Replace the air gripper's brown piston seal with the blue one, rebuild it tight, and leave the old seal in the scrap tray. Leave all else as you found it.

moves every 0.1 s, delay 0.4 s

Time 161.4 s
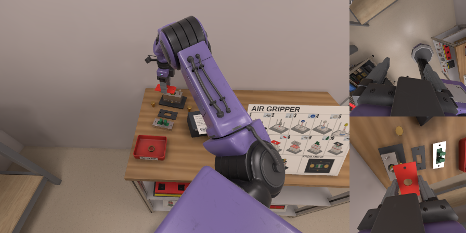C549 R489633409500600500474500403053e506540335 L365542202500600500564500577094e447504200 E450549

R511501512
R520503524
R526506531
R525507530
R519507522
R512507514
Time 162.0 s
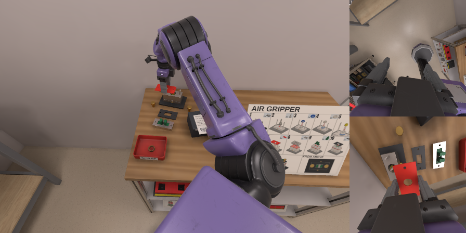C549 R490633409500600500474500403053e506541336 L365543202500600500564500577094e447504200 E450549

R505508506
R502510502
R500514500
R500517500
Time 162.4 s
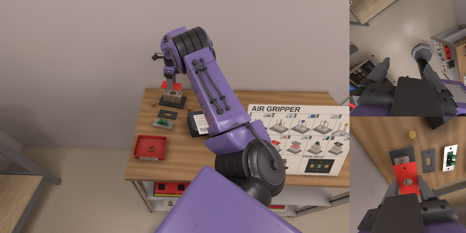C549 R497635418500600499474499403053e511548341 L365542202500600500564500577094e447503199 E450549

R500520500
R500521500
R500516500
hold
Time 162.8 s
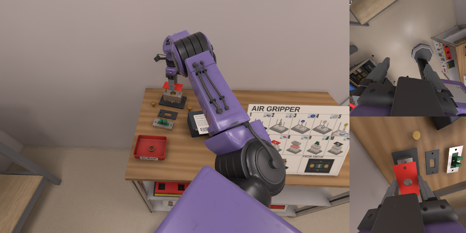C549 R499638420500600500474500403053e512551343 L365543202500600500564500577094e448504200 E450549

hold
hold
hold
hold
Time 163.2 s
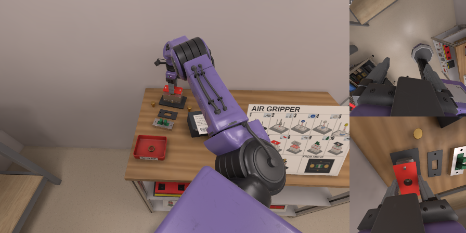C549 R499644420500600499474499403053e511555344 L365542202500600500564500577094e447504200 E450549

hold
R500506500
R500512500
R500515500
R500512500
R500507500
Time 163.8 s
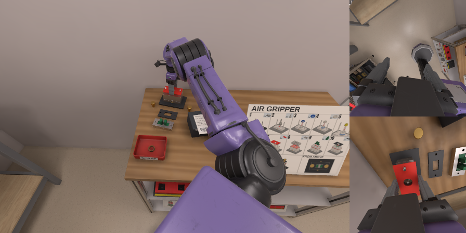C549 R499645420500600500474500403053e511556344 L365543202500600500564500577094e447504200 E450549

hold
hold
hold
hold
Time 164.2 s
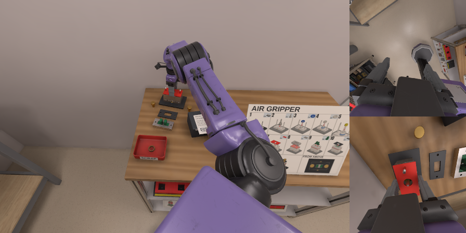C549 R499649420500600499474500403053e511558345 L365542202500600500564500577094e447504200 E450549

hold
hold
R500500500500500500515
hold
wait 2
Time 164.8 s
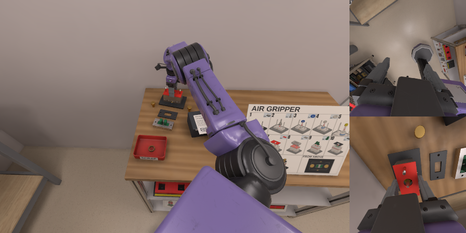C549 R499650420500600500474500403053e511559345 L365543202500600500564500577094e447504200 E450549

R500499500
R500495500
R499488497
R496476486
R492468471
R487476453
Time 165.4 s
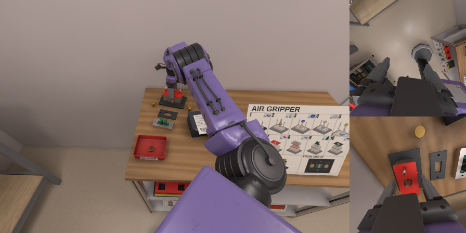C549 R499650420500600500474500403068e511559345 L365543202500600500564500577094e447504200 E450549

R484492439500500500494
R482507430
R482516427
R482520427
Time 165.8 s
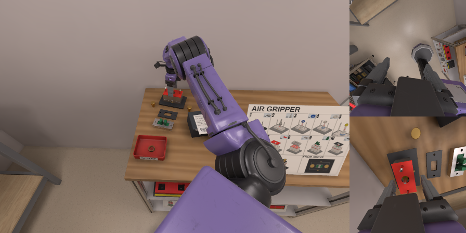C549 R497644416500600500474500403068e510551342 L365542202500600500564500577094e447503199 E450549

R482521429499499499500
R485517439
R488513453
R493507471
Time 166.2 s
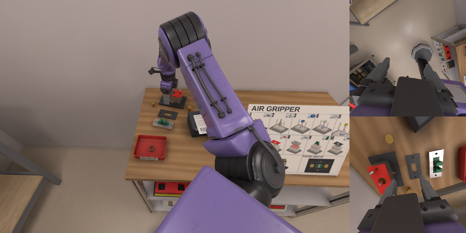C549 R492643398499600500474500403062e504537332 L365543202500600500564500577094e447504200 E450549

hold
R499502495
hold
hold
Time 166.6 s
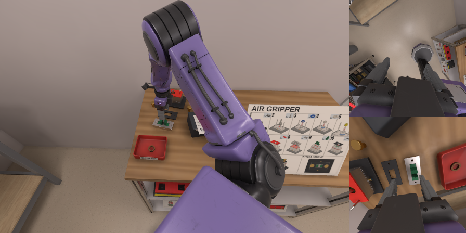C549 R487649378500600500475500403062e499531324 L365543202500600500564500577094e447504200 E450549

hold
hold
hold
hold
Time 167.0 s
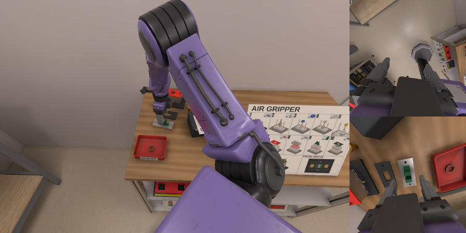C549 R486650374500600500475500403062e498530322 L365542202500600500564500577094e447504200 E450549

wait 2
R500513500
R500526500
R500537500
R500540500
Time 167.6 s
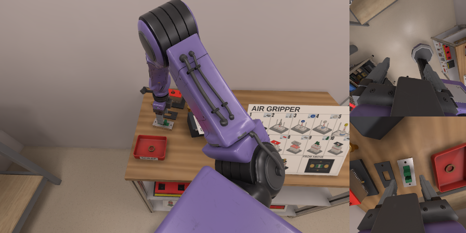C549 R486650374500600499475500403062e498530322 L365543202500600500564500577094e447504200 E450549

R500534500
R500525500
hold
R500506499
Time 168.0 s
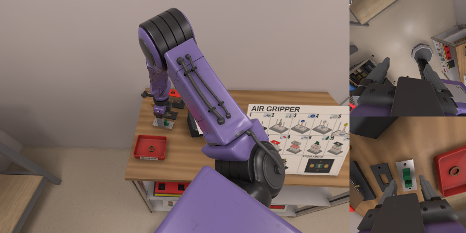C549 R486658374500600499475499403062e497534325 L365543202500600500564500577094e447504200 E450549

hold
hold
hold
R500500500500501500476
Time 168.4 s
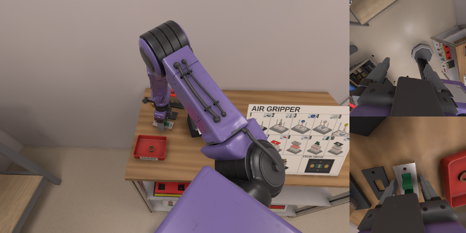C549 R486665374500600499475499403062e496540329 L365543202500600500564500577094e447503200 E450549

hold
R500500500
hold
hold
hold
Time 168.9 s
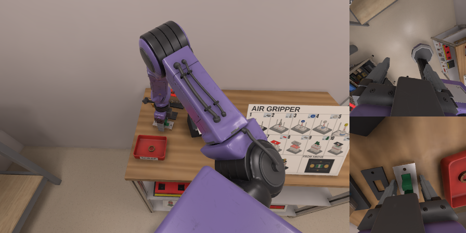C549 R486666374500600499475500403060e496541329 L365543202500600500564500577094e447504200 E450549

R500493500
R501484502
R501468510
R502456520
R503450533
R504452544
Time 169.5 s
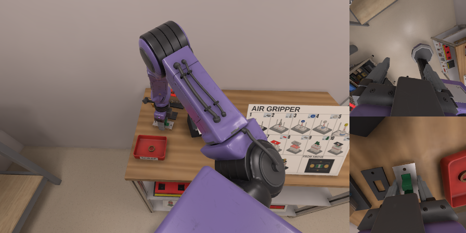C549 R486665374500600499474500403048e496541329 L365543202500600500564500577094e447503200 E450549

R505456552
R505460556
R506461557
R506462555
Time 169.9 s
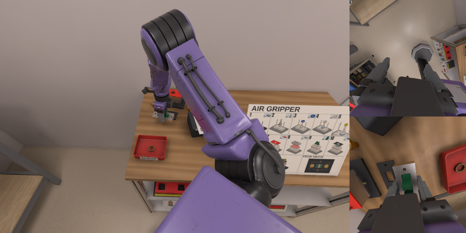C549 R486653381500600500474500403048e498535327 L365543202500600500564500577094e447504200 E450549

R505467546
R504474535
R503484521
hold
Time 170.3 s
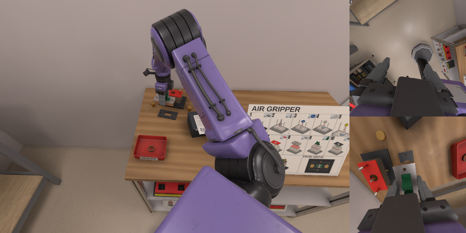C549 R488640397500600499474499403048e502536330 L365542202500600500564500577094e447503199 E450549

hold
hold
hold
hold
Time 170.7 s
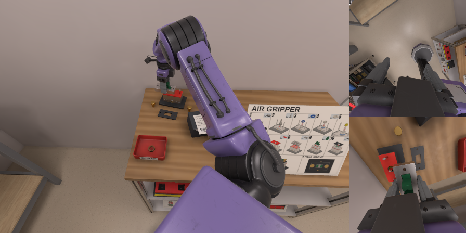C549 R489633408500600499474499403048e505540335 L365542202500600500564500577094e447503199 E450549

hold
R510501512
R520503524
R526505530
R525506529
R519506521
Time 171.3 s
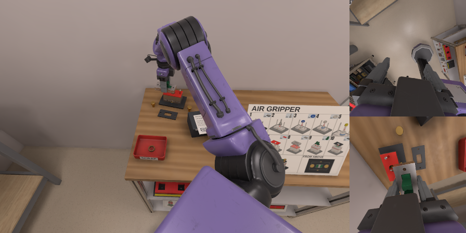C549 R489632409500600499474500403048e506541335 L365542202500600500564500577094e447504200 E450549

R512505513
R505507506
R501509502
R500513500
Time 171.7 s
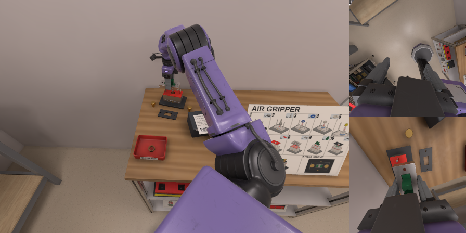C549 R495634416500600499474499403048e510547340 L365542202500600500564500577094e447503199 E450549

R500515500
R500519500
R500520499
R500516500
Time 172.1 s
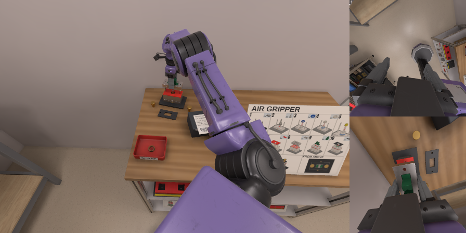C549 R498636420500600499474499403048e512551343 L365543202500600500564500577094e447503200 E450549

R500509500501500501500
hold
hold
R500499500500500500500
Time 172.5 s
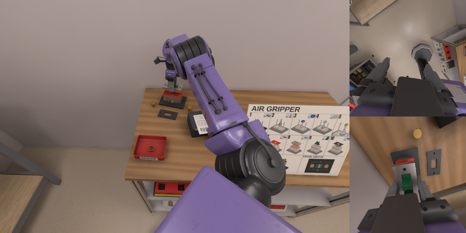C549 R498642420500600499474499403048e511554344 L365542202500600500564500577094e447503200 E450549

hold
hold
R500504500
R500509500
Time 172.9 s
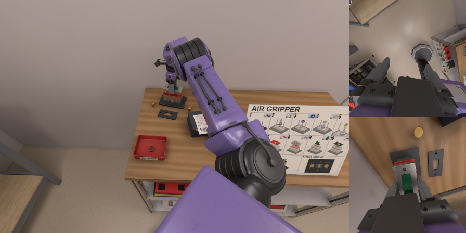C549 R498644420499600500474500403048e511555344 L365542202500600500564500577094e447504200 E450549

R500511500
R500509500
R500505500
hold
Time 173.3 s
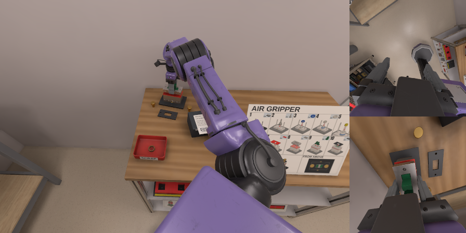C549 R498645420500600500474500403048e511556344 L365543202500600500564500577094e447504200 E450549

hold
hold
hold
R500501500500500500514
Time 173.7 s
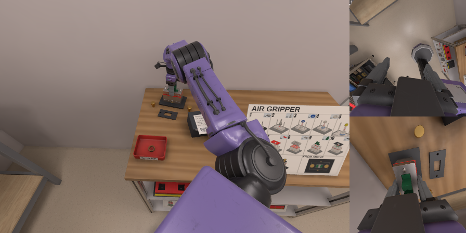C549 R498648420500600500474500403048e511558345 L365543202500600500564500577094e447504200 E450549

hold
hold
hold
R500494500
R500483500
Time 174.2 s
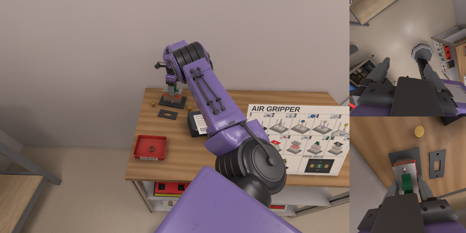C549 R498648420500600500474500403062e511558345 L365543202500600500564500577094e447504200 E450549

R499467495
R497452487
R493455472500500500506
R488472454
R486498441
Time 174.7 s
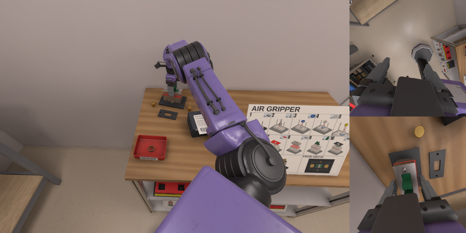C549 R498647420500600500474500403062e511557345 L365543202500600500564500577094e447504200 E450549

R485521437
R487540445e478488480
R491556460
R495560476
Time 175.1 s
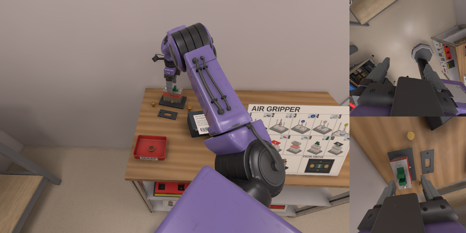C549 R496634413499600500474500403068e510543339 L365542202500600500564500577094e447504200 E450549

R499553488
R499537495
R500521498
hold
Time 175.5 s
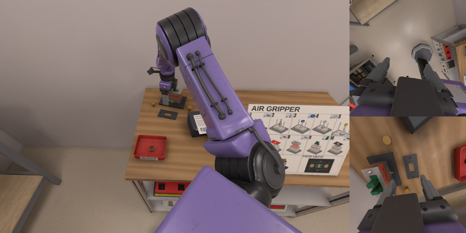C549 R492643397500600500474500403068e504536332 L365543202500600500564500577094e447504200 E450549

hold
hold
hold
hold
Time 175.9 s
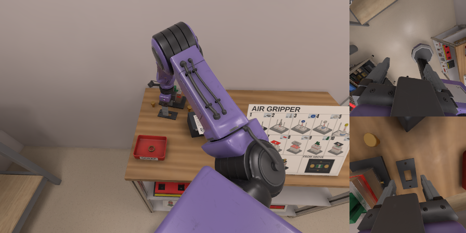C549 R491657393500600499474500403068e501543334 L365542202500600500564500577094e447503199 E450549

hold
hold
R500512500
R499523501
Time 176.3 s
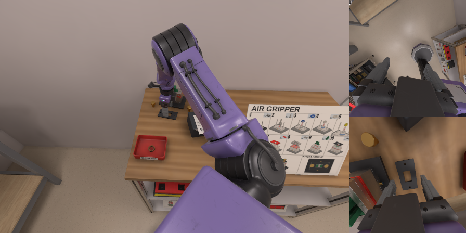C549 R491658393500600500474500403068e501544335 L365543202500600500564500577094e447504200 E450549

R499526501
R499520502
R500512500
R500507500
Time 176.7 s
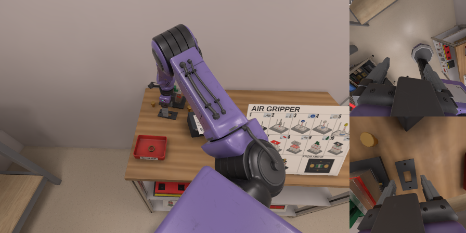C549 R491660393500600500474500403068e501544335 L365543202500600500564500577094e447504200 E450549

hold
hold
hold
R500500500500500500476
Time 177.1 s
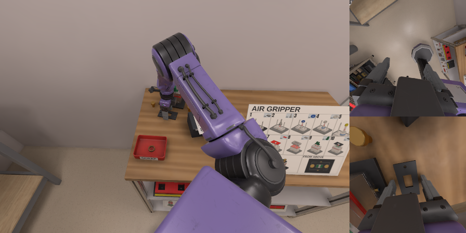C549 R491666393500600499474499403068e501549337 L365542202500600500564500577094e447503199 E450549

hold
hold
hold
hold
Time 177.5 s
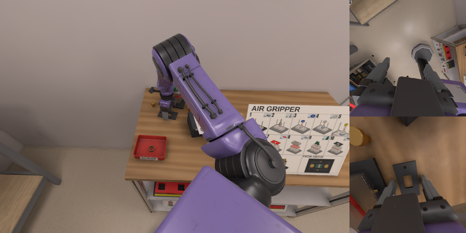C549 R491666394500600500474500403068e500550337 L365543202500600500564500577094e447504200 E450549

hold
R501493500
R500483501
R500467505
R498452511
R498443518
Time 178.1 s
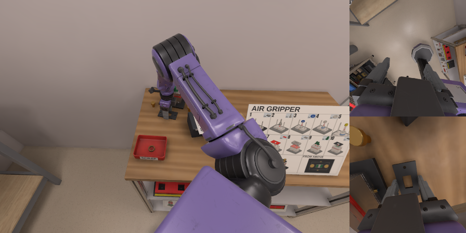C549 R491666393500600500474500403053e500550337 L365542202500600500564500577094e447504200 E450549

R497440525
R496440530
R496443532
R496452528
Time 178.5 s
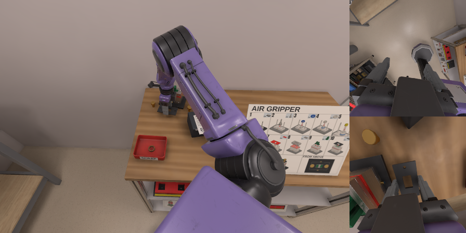C549 R491656395500600500474500403053e501545335 L365542202500600500564500577094e447504200 E450549

R498463522
R499477513
hold
hold
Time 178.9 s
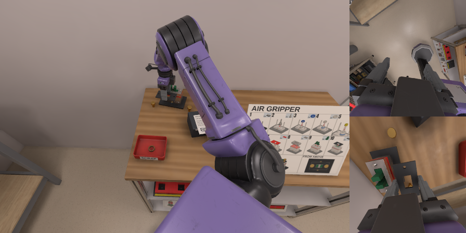C549 R489638404500600500474500403053e504540334 L365542202500600500564500577094e447504200 E450549

hold
hold
hold
hold
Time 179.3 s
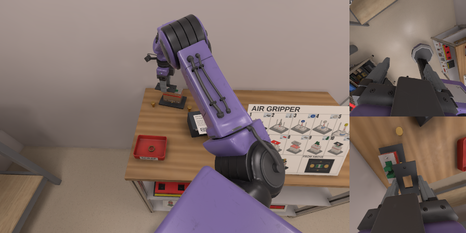C549 R489631409500600500474500403053e506540335 L365542202500600500564500577094e447503200 E450549

R510501512
R519503524
R525505531
R525507530
R519507522
R512507514
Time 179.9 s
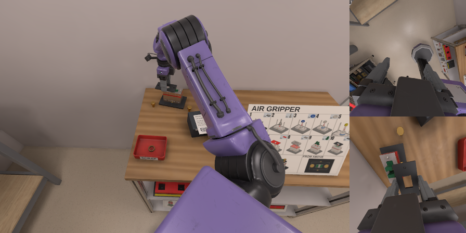C549 R490631410500600500474500403053e506540335 L365543202500600500564500577094e448504200 E450549

R505507506
R502510502
R500512500
R500514500
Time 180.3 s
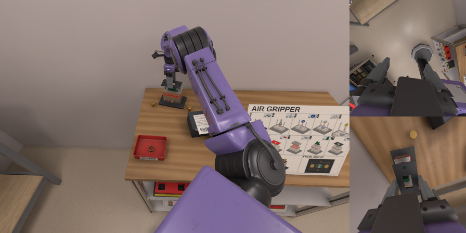C549 R497633419500600499474499403053e511548341 L365542202500600500564500577094e447503199 E450549

R500510500
R500506500
hold
hold
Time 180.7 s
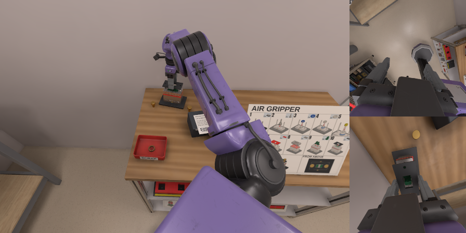C549 R498636420500600500474500403053e512551343 L365543202500600500564500577094e448504200 E450549

hold
hold
R500505500
R500511500
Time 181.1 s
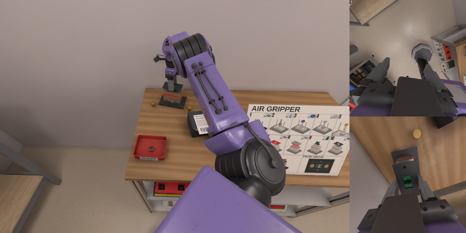C549 R498638420500600500474500403053e511552343 L365542202500600500564500577094e447503200 E450549

R500516500
R500517500
R500513500
hold
hold
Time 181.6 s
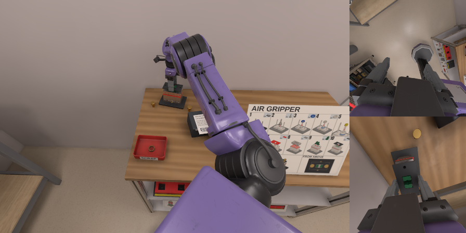C549 R498639420500600500474500403053e511553343 L365542202500600500564500577094e447503200 E450549

hold
hold
R501503500
R501502499
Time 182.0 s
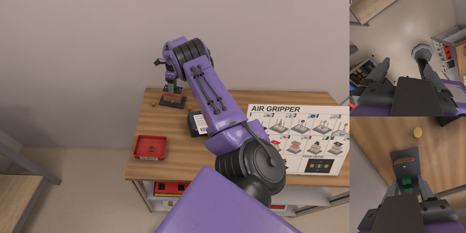C549 R498643420500600500474500403053e511555344 L365543202500600500564500577094e447504200 E450549

R502501499
R501501499
R500501500
R498500501
hold
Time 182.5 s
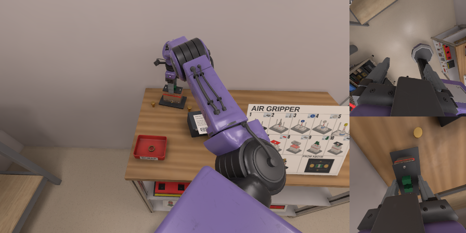C549 R498643420500600500474500403053e511555344 L365543202500600500564500577094e447504200 E450549

R498499500
R499499500
R500499501
hold
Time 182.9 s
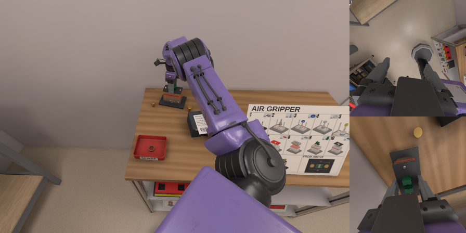C549 R498643420500600500474500403053e511555344 L365542202500600500564500577094e447504200 E450549

hold
R500500500
R500500498
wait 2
R500500500
R500501500
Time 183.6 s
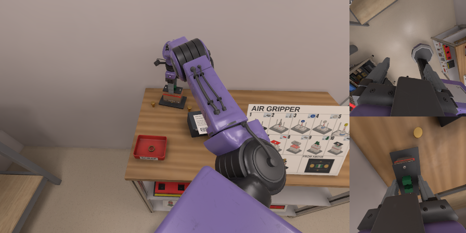C549 R498643420500600499474499403053e511556344 L365542202500600500564500577094e447504200 E450549

hold
R500502500
hold
hold
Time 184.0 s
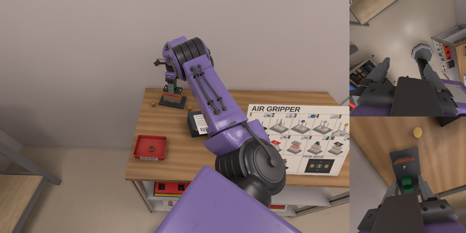C549 R498643420500600500474500403053e511555344 L365542202500600500564500577094e447503200 E450549

R500502500500500500515
hold
hold
hold
R500499500
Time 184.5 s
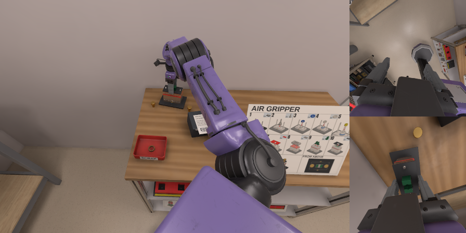C549 R498644420500600500474500403053e511555344 L365543202500600500564500577094e447504200 E450549

R500492500
R499485500500497500500
R492479497500481500500
R485478494500462500500
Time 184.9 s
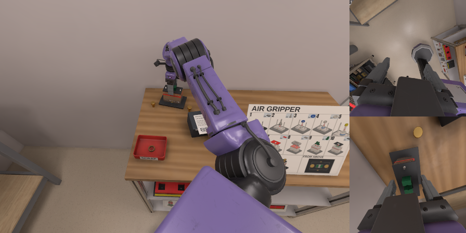C549 R498644420500600500474500403068e511556344 L365542202500600500564500577094e447504200 E450549

R475485490500447500500
R469493488500440500474
R465502487500438500500
R464508487500437500500
